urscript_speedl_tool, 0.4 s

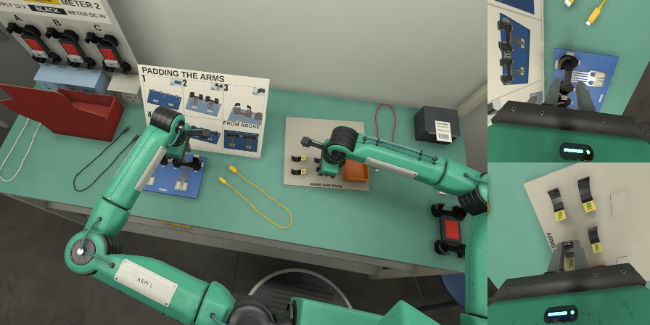R 254 944 374, -6 100 0, 19 1 98, 17. L -204 899 413, 5 100 -2, -22 -1 -98, 29. Base. Camera 996, -1 92 39, 100 1 0

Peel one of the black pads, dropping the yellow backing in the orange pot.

speedl(in_tool([-0.042, 0.010, -0.071, 0.03, 0.28, 0.62]), a=5) # right
rq_move(218) # right
speedl(in_tool([0.225, -0.025, -0.047, 0.02, 0.27, 0.30]), a=5) # left
rq_move(204) # left
set_base([0.000, 0.000, 0.000])
